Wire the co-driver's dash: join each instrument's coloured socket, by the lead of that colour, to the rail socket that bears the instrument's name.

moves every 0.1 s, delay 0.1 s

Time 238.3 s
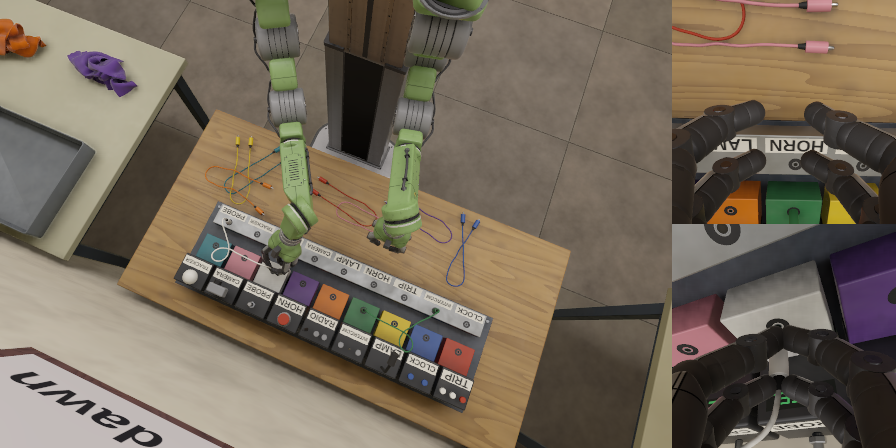C576 R456788288466586463573500432000t518495645i518504646m482505645r482487646e468735388 L536770304500600501592500460024t518520647i518480647m482480647r482520647e549729377

R500509502
R500508502
hold
R500504502
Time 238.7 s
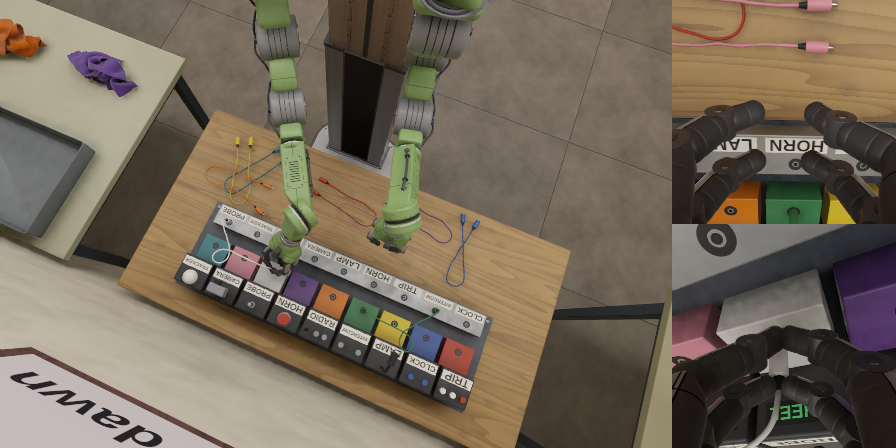C576 R456791288465586463573500432000t518495645i518504646m482505645r482487645e468736388 L536770304500600501592500460024t518520647i518480647m482480647r482520647e549729377

hold
hold
R500505502
R499507503
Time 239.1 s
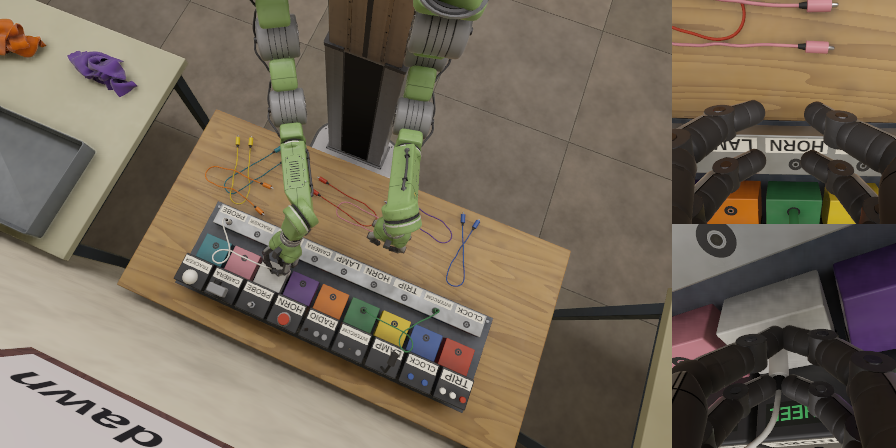C576 R456791288465586463573500432000t518495645i518504646m482505645r482487645e468736388 L536770304500600501592500460024t518520647i518480647m482480647r482520647e549729377

R499510503
R500512503
R500514502
R500513502
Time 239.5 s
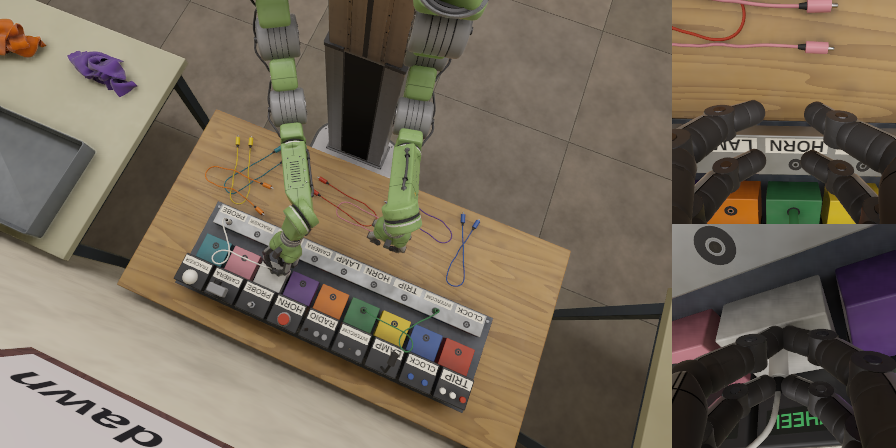C576 R456792289465586462573500432000t518495645i518504646m482505645r482487645e468736388 L536770304500600500592500460024t518520647i518480647m482480647r482520647e549729377

R500514502
R500513502
R499508502
R499504502
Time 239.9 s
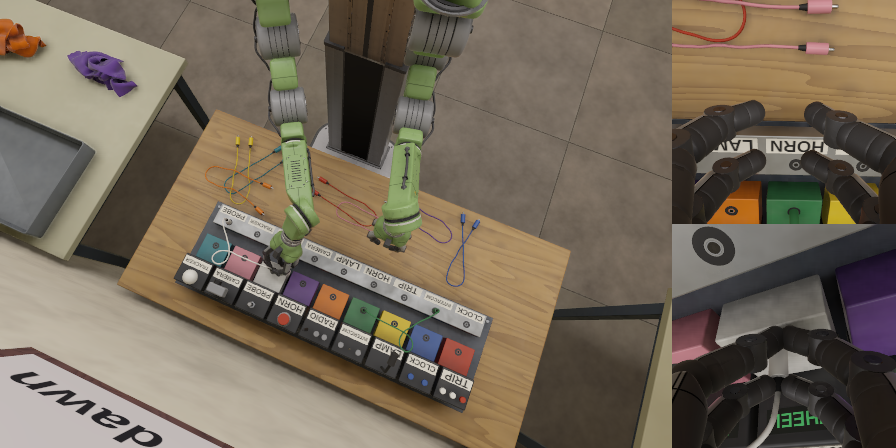C576 R456793289464585462573499431000t518495645i518504646m482505645r482487645e468736388 L536770305500600500592500460024t518520647i518480647m482480647r482520647e549729376

R499501502
R500499502
R500499502
hold
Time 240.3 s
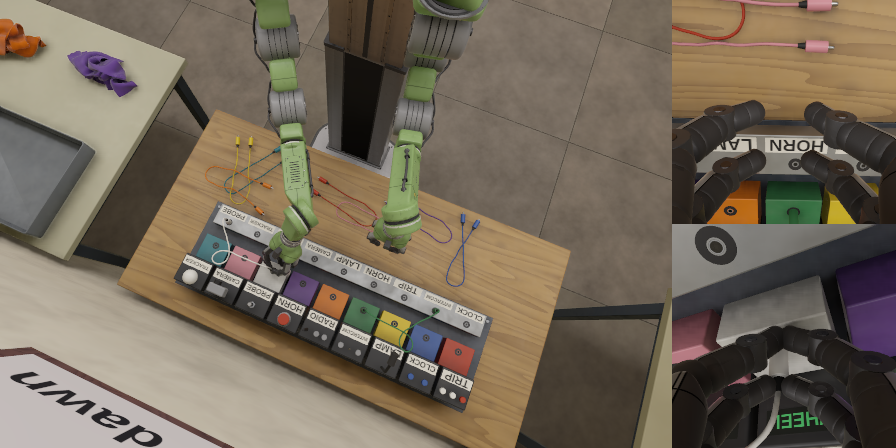C576 R456792289465586463573500432000t518495645i518504646m482505645r482487646e468736389 L536770304500600501592500460024t518520647i518480647m482480647r482520647e549729376

hold
hold
Rt500524485i500465475m500468477 L511502504504501498500
R501497503t500518490i500473483m500475484r500529485e500500499 L524505507508502496500e503486495
R506489508t500501498i500495496m500495496r500511496 L535507509511502495500
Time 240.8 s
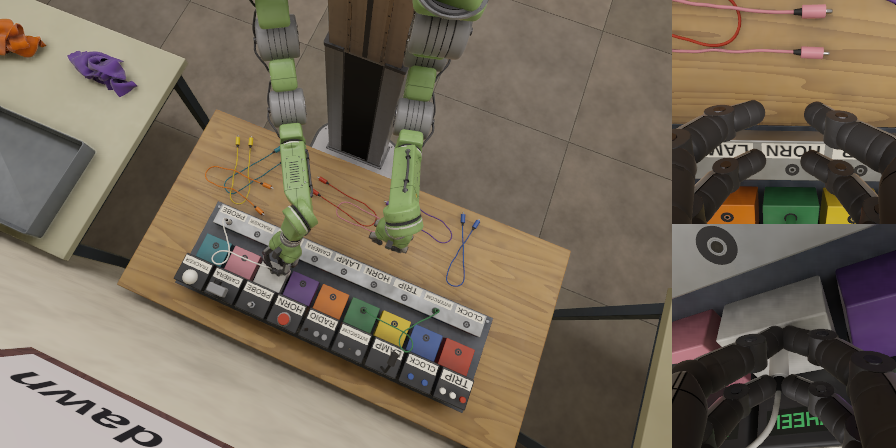C576 R456792289466586463573500432000t518495645i518504646m482505645r482487646e468736389 L539771305502600504591500460024t518520647i518480647m482480647r482520647e550729376

R512478514t500487501i500513501m500512501r500495501 L541508511512503494500
R517466519t500486501i500515501m500516502r500491501 L545510513513503494500
R517463525 L546510513512503494500
R510467534502500498500m500508501 L547510513512503493500
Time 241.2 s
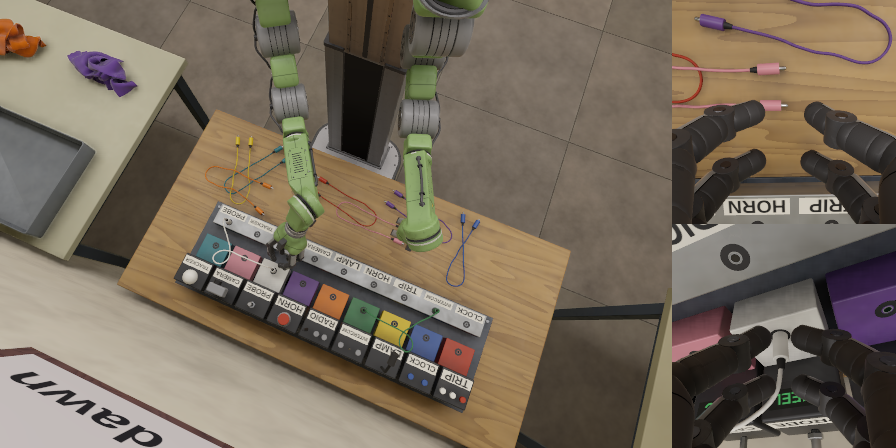C576 R461783294466586463573499432016t518483646i518515646m482516646r482484646e469737393 L556775309509597522590501456024t518520647i518480647m482480647r482520647e552724373

R500475543505500496500m500502500 L547511512512503492500
R490484550507500494500 L546511512513503492500
R485490552508501494500 L546511512513503492500
R482494553508501493500 L546511513512503492500
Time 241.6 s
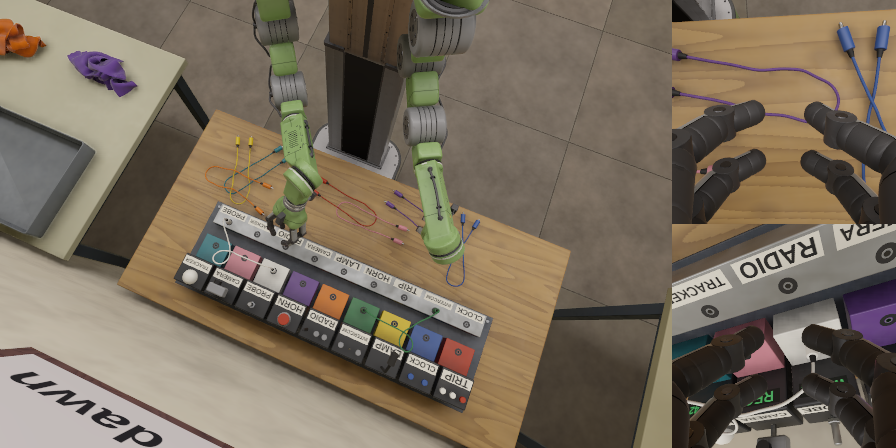C576 R461774312472590468574499432023t518480647i518520647m482520646r482480646e467739403 L576779315519590538588501453024t518520647i518480647m482480647r482520647e555724368

R482495552508501493500 L547512512512503492500
R482496552508500493500 L546512512512503492500
R482496553508500494500 L545513511512504492500
R481497553508500494500 L541514510511504492500
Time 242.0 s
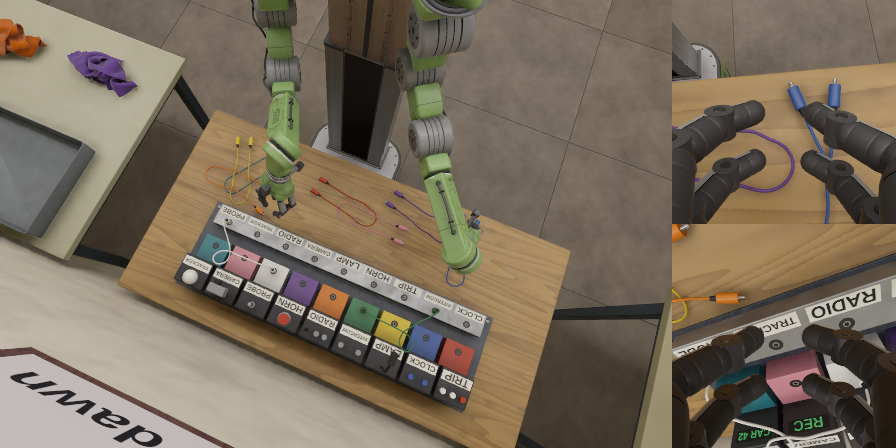C576 R454772333481595477573499432023t518480647i518520647m482520646r482480647e463741417 L596784320529580553586501450024t518520647i518480647m482480647r482520647e560727362

R481497551508501494500 L536515509511504492500
R483497548508501493500 L527517507511503491500
R484497544509501493500 L519519504511504491500
R485497538509500493500 L511518502510504492500
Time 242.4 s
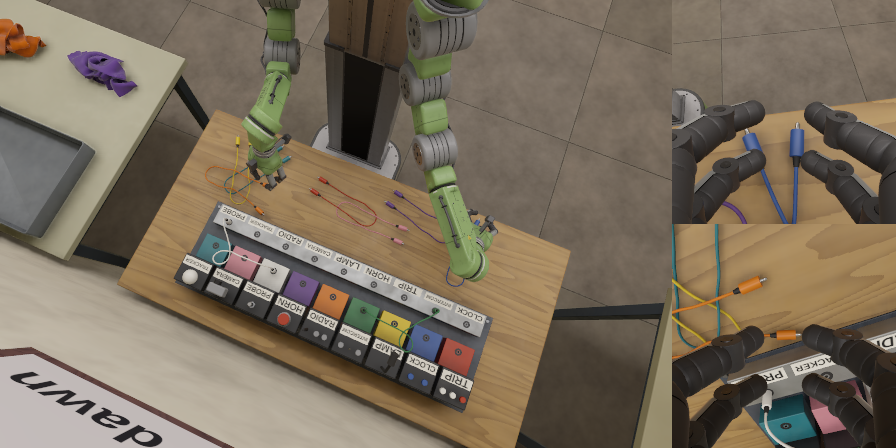C576 R448771354490599487573499432023t518480647i518520647m482520646r482480647e462739431 L610791323540566564584501446024t518520647i518480647m482480647r482520647e564734357

R487498532508500494500 L506516500508503493500
R490498526507500494500 L502510500504502496500
R492498520506500495500 L500504500501501498500
R495499512504500497500 L499500501
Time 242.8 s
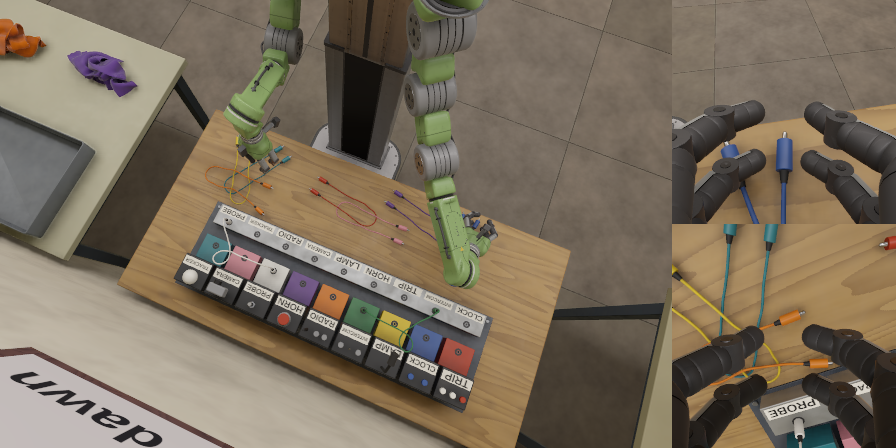C576 R444770365499600497573499432023t518480647i518520647m482520646r482480647e463734437 L613796323546556569583501444024t518520647i518480647m482480647r482520647e565735351

R498500506
hold
hold
Re500491502 Le501480494
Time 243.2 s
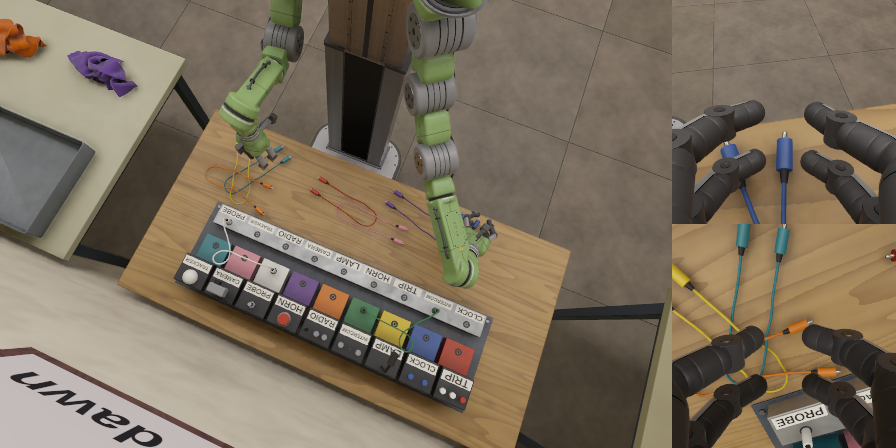C576 R443770368500600500573500432023t518480647i518520647m482520646r482480647e463732438 L613796323547556568582500443024t518520647i518480647m482480647r482520647e564735351

Le501480494
L499499502
hold
hold
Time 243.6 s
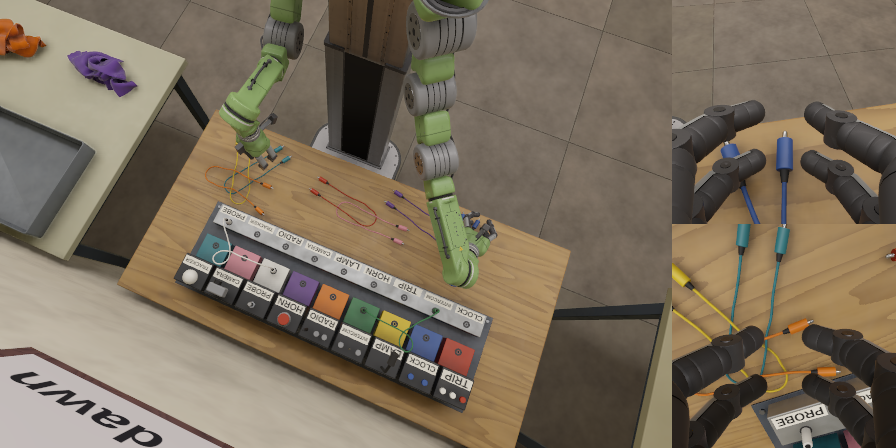C576 R443770368500600500573500432023t518480647i518520647m482520646r482480647e463730439 L612796323547556568582500443024t518520647i518480647m482480647r482520647e564735351

L499499501
hold
Le501480494
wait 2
L500506501t500498499i500502499m500501499r500498499
L501513500t500492498i500511497m500510497r500489497
L501516500t500498500i500502500m500502500r500498500
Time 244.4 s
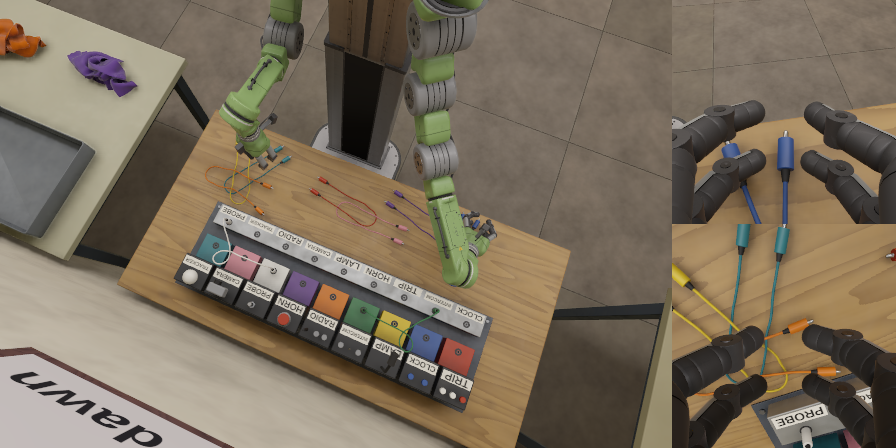C576 R443770368500600500573500432023t518480647i518520647m482520646r482480647e463730439 L612797323547556568583500444024t518520647i518480647m482480646r482520647e564735351

L501515499t500496499i500506499m500506499r500494499
L500512500t500489496i500516494m500516494r500484494
L500509501t500501501i500498501m500499501r500502501
hold
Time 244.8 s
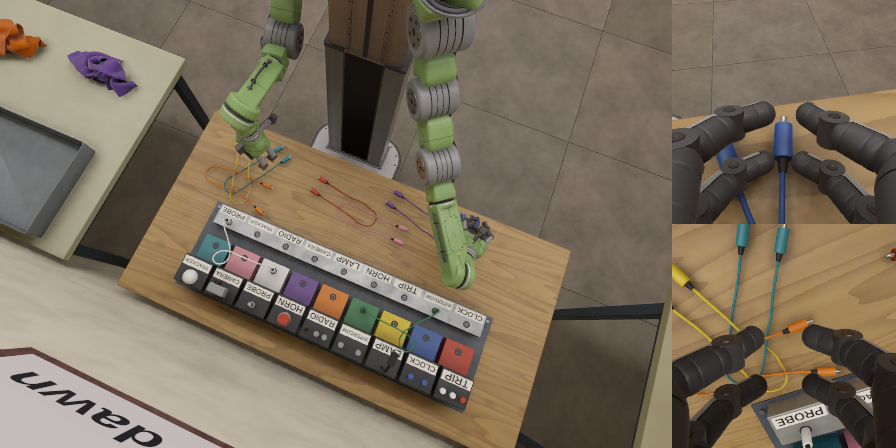C576 R443770367500600500573500432023t518480647i518520647m482520646r482480647e463730439 L613803323547556569583500444007t518512645i518490644m482489644r482510644e565735347

Lm500490504r500510504
R500499501 L500500501m500494502r500506502
Lt500497500i500502500m500500501r500500501
Lt500494500i500505500m500504501r500496501
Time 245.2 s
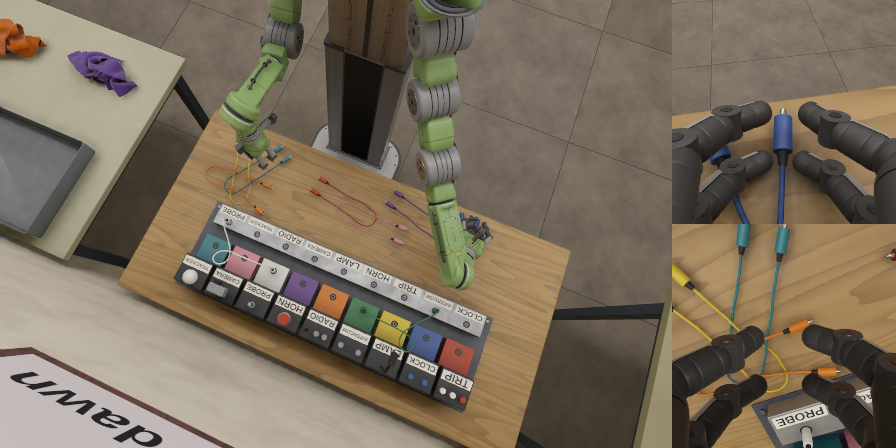C576 R443770368500600500573500432023t518480647i518520647m482520646r482480647e463730439 L613804323547556568582500443017t518516647i518484646m482485646r482514646e566734346

hold
Lt500495500i500505500m500505500r500495500
Lt500495500i500505500m500507499r500493499
Lt500495500i500505500m500507499r500493499
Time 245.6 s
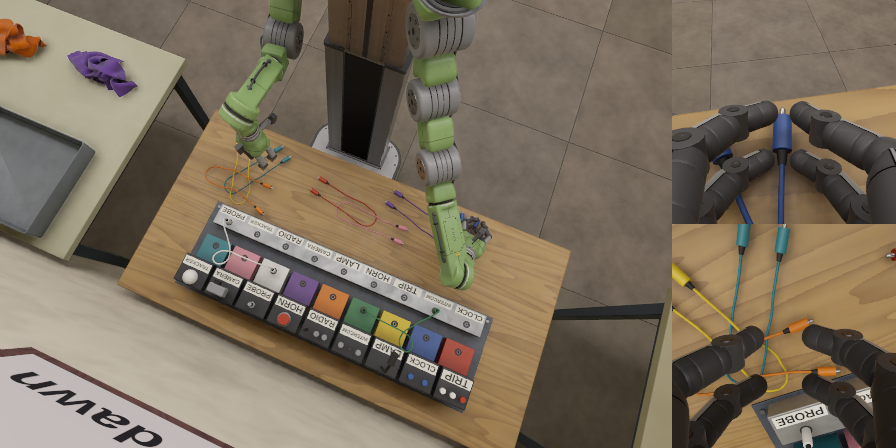C576 R443770368500600500573500432023t518480647i518520647m482520646r482480647e463730438 L613804323547556568582500443006t518510647i518489647m482486647r482512647e566734346

Lt500495500i500505500m500507499r500494500
Lt500495500i500505500m500502499r500500499
Lt500494500i500506500r500500499
Li500507499
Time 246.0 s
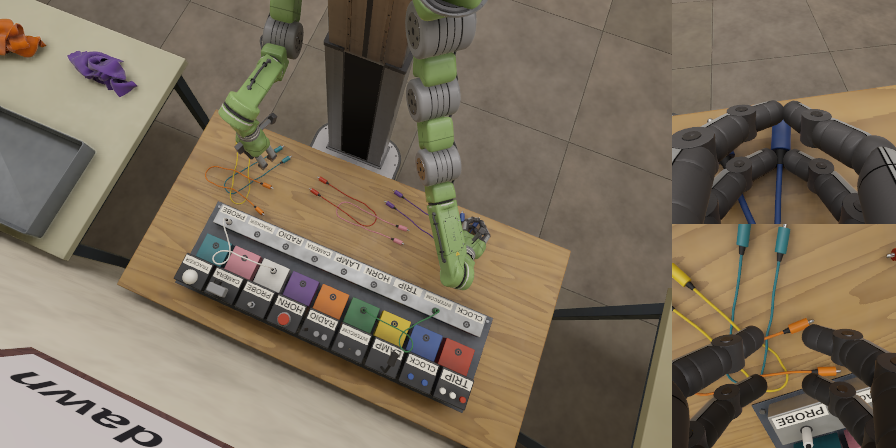C576 R443770368500600500573500432023t518480647i518520647m482520646r482480647e463730438 L613804323547556568582500443000t518505647i518492647m482488648r482508647e566734346

Lt500495497i500507497m500507498r500494498
Lt500486492i500521489m500520492r500481492
Lt500476485i500533478m500533482r500469482
L501495501t500470480i500541470m500541473r500462473
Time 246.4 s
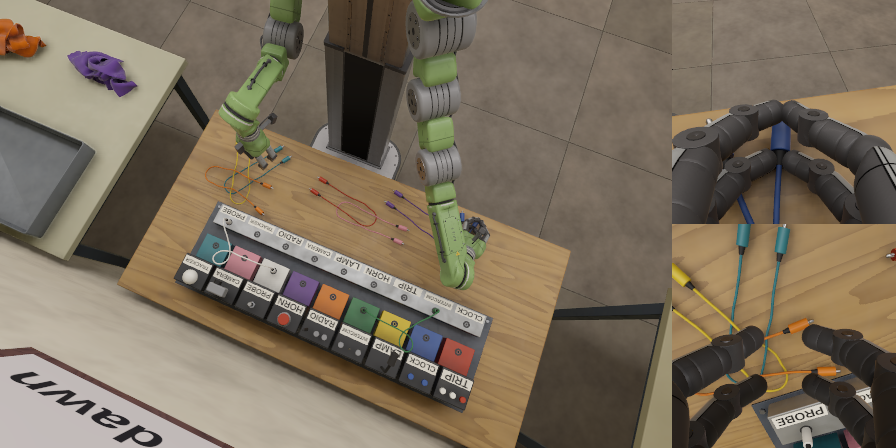C576 R443770368500600500573500432023t518480647i518520647m482520646r482480647e463730438 L613804323547556568582500443000t518504648i518493648m482488647r482506646e566734346

L501487501
L501480502496500502500
L501478504491500506500t500472481
L502477505487500509500
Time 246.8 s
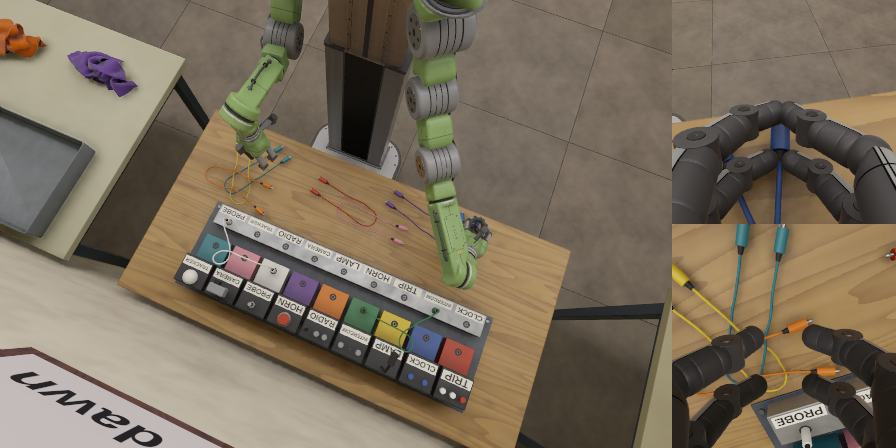C576 R443770367500600500573500432023t518480647i518520647m482520646r482480647e463730438 L613800323546558567582500443000t518503647i518494647m482489647r482506647e565736350

L502477505485499510500
L502478505486499509500
L502479504488500508500
L502486502492500506500
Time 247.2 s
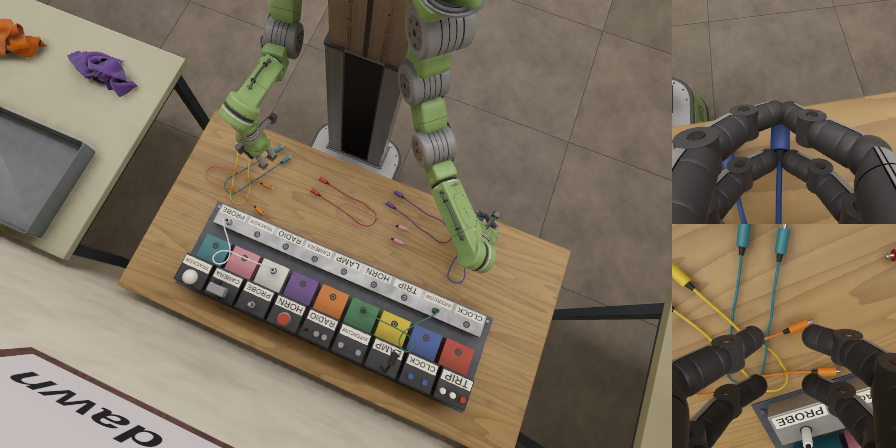C576 R443770368500600500573500432023t518480647i518520647m482520646r482480647e463730438 L613792324537576554583500444000t518503647i518494647m482489647r482506647e564738362

L501493501
hold
hold
hold
